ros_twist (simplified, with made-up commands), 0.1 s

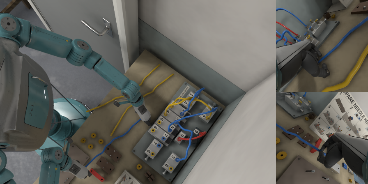R 293 -268 77, 0 0 -100, 77 -64 0, 0, tips 17 38 107, 19 54 109, 6 45 63. L 563 -17 -3, 0 0 -100, -63 77 0, 20, tips 16 -21 106, 17 -69 107, 6 -44 73. Base. Camera 554 -261 1406, -1 26 -97, 100 -1 -1

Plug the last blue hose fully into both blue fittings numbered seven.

right_twist: {linear: {x: 0.000, y: 0.000, z: 0.000}, angular: {x: 0.00, y: 0.00, z: 0.00}}
right_gripper: {position: 0.000}
right_thumb: {thumb_x: 0.000, thumb_y: 0.000, thumb_z: 0.000}
right_index: {index_x: 0.000, index_y: 0.000, index_z: 0.000}
right_middle: {middle_x: 0.000, middle_y: 0.000, middle_z: 0.000}
left_twist: {linear: {x: 0.001, y: -0.005, z: -0.010}, angular: {x: 0.00, y: 0.00, z: 0.00}}
left_gripper: {position: 0.016}
left_thumb: {thumb_x: 0.000, thumb_y: 0.000, thumb_z: 0.000}
left_index: {index_x: 0.000, index_y: 0.000, index_z: 0.000}
left_middle: {middle_x: 0.000, middle_y: 0.000, middle_z: -0.009}
cmd_vel: {linear: {x: 0.000, y: 0.000}, angular: {z: 0.00}}
